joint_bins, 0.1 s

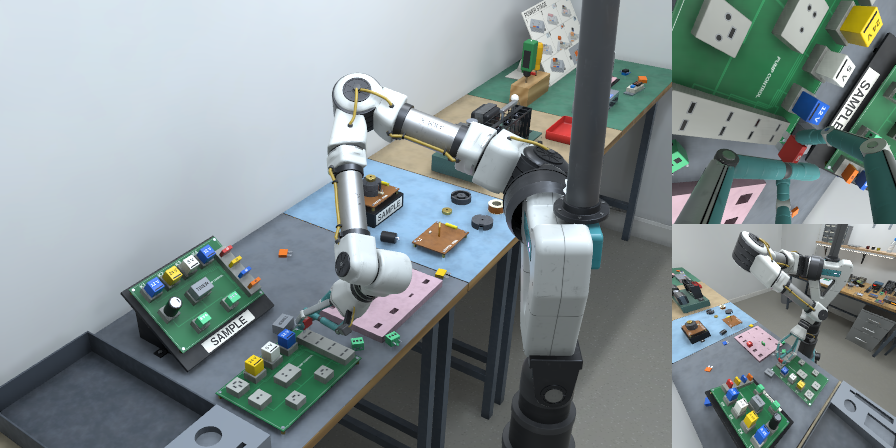R joints 112 22 -127 128 -124 87 -39, 481 -158 63, 57 -33 -75, 65 -38 66, 37, tips 0 32 176, 18 11 199, -19 10 199. Torso joints 324. Base. Camera 257 1153 1118, 11 -85 -52, -99 -11 -2

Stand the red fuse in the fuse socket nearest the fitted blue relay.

127 127 128 128 127 128 129 32 128 128 128 128 128 128 128 128 128 128 128 128 128
